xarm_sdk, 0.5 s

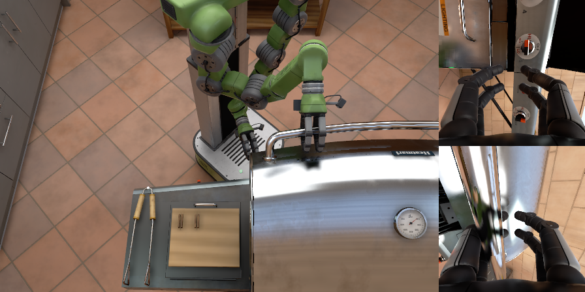R 526 -240 1320, 61 -60 -52, 37 -36 86, 9, tips 18 -13 147, 18 12 146, -18 12 147, -18 -14 147. L 266 -182 765, 86 -51 0, 1 0 100, 28, tips 19 22 146, 18 -22 147, -18 -22 146, -18 21 147. Base. Camera 704 -722 2318, -33 27 -90, 70 71 -4
right.set_servo_cartesian([526.2, -239.7, 1319.6, 121.0, 0.1, 45.2])
right.set_gripper_position(62)
right.move_thumb(18.4, -13.1, 146.9)
right.move_index(18.4, 12.1, 146.3)
right.move_middle(-18.4, 12.2, 146.9)
right.move_ring(-18.4, -14.5, 147.0)
left.set_servo_cartesian([265.8, -182.0, 764.9, 90.3, 0.3, 59.5])
left.set_gripper_position(187)
left.move_thumb(18.8, 21.7, 146.4)
left.move_index(18.4, -22.0, 146.6)
left.move_middle(-18.4, -21.7, 146.2)
left.move_ring(-18.4, 21.5, 146.6)
base.move(0.0, 0.0, 0.0)

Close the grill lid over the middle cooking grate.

right.set_servo_cartesian([483.3, -199.6, 1208.8, 127.1, 0.0, 44.8])
right.set_gripper_position(44)
right.move_thumb(18.4, -10.9, 145.9)
right.move_index(18.4, 11.1, 145.3)
right.move_middle(-18.4, 10.2, 145.9)
right.move_ring(-18.4, -6.9, 144.6)
left.set_servo_cartesian([265.7, -182.1, 764.8, 90.2, 0.3, 59.5])
left.set_gripper_position(189)
left.move_thumb(18.8, 22.5, 146.2)
left.move_index(18.4, -21.6, 146.7)
left.move_middle(-18.4, -21.3, 146.1)
left.move_ring(-18.4, 21.0, 146.0)
base.move(-0.2, 0.1, 0.0)
